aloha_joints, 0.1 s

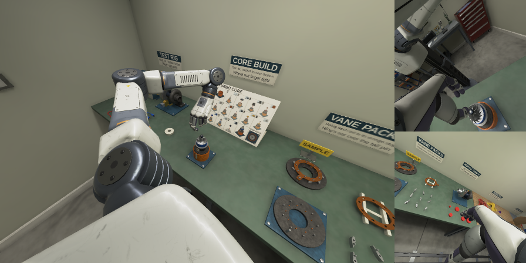R joints -44 72 89 114 91 -98 7, 343 -523 1265, 0 0 -100, 100 0 0, 96, tips 15 -12 123, 21 106 124, 4 106 125, -13 107 122, -28 104 102. L joints 111 80 -113 95 118 -115 -136, 357 466 1104, 0 0 -100, 91 42 0, 31, tips 15 -24 124, 24 -70 126, 7 -70 125, -10 -40 66, -21 -39 59. Torso joints 795. Base. Head 57 43. Camera 96 69 1512, 40 61 -69, 84 -54 0
[1.932, 1.401, -1.974, 1.666, 2.060, -2.009, -2.377, 0.32, 0.015, -0.024, 0.124, 0.024, -0.070, 0.126, 0.007, -0.070, 0.125, -0.010, -0.040, 0.066, -0.021, -0.039, 0.059, -0.766, 1.261, 1.550, 1.996, 1.581, -1.709, 0.117, 1.00, 0.015, -0.012, 0.123, 0.021, 0.106, 0.124, 0.004, 0.106, 0.125, -0.013, 0.107, 0.122, -0.028, 0.104, 0.102, 0.795, 0.000, 0.000, 0.000, 0.995, 0.756]

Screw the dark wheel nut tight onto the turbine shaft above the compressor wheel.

[1.960, 1.525, -1.937, 1.671, 2.113, -1.996, -2.172, 0.32, 0.015, -0.024, 0.124, 0.023, -0.070, 0.126, 0.007, -0.070, 0.125, -0.010, -0.040, 0.066, -0.021, -0.039, 0.059, -0.767, 1.262, 1.549, 1.996, 1.580, -1.708, 0.116, 1.00, 0.015, -0.012, 0.123, 0.021, 0.106, 0.124, 0.004, 0.106, 0.125, -0.013, 0.107, 0.122, -0.028, 0.104, 0.102, 0.795, 0.000, 0.000, 0.000, 0.993, 0.756]
